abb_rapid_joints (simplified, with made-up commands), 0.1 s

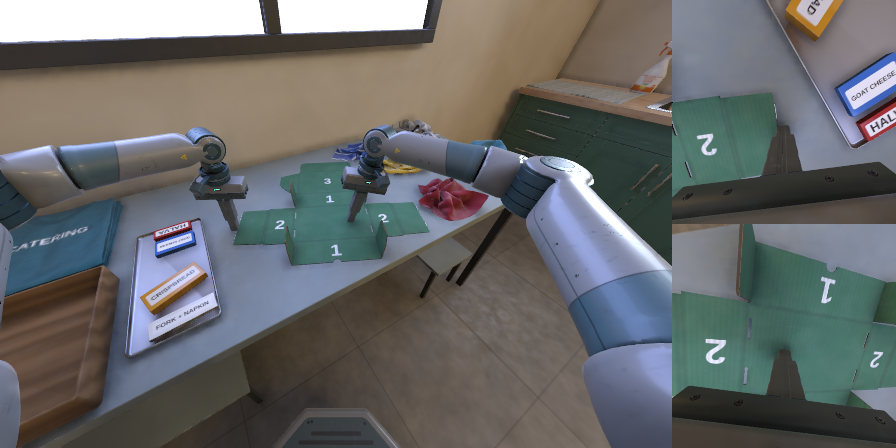R joints 88 23 -88 80 -84 79 -129, 686 -48 15, -1 24 -97, -10 97 24, 0. L joints 96 46 -100 93 -88 85 -128, 648 320 13, 0 4 -100, -10 99 4, 0. Torso joints 569. Base. Head 0 43. Camera 137 1 499, 73 0 -68, 0 -100 0
T_ROB_R: MoveAbsJ [87.5,23.0,-88.3,80.4,-84.2,78.9,-129.1], v10, fine, tool0;
T_ROB_R: g_MoveTo 0.0;
T_ROB_L: MoveAbsJ [95.7,46.1,-100.5,92.6,-88.0,85.4,-128.3], v10, fine, tool0;
T_ROB_L: g_MoveTo 0.0;
Set_torso [568.7];
Set_base [0.0,0.0,0.0];
Set_head [0.0,42.9];

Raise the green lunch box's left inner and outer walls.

T_ROB_R: MoveAbsJ [86.9,22.9,-88.6,80.2,-84.2,78.7,-129.3], v60, fine, tool0;
T_ROB_R: g_MoveTo 3.6;
T_ROB_L: MoveAbsJ [95.8,48.8,-97.2,92.3,-83.3,83.4,-131.5], v150, fine, tool0;
T_ROB_L: g_MoveTo 4.9;
Set_base [0.1,0.0,0.0];
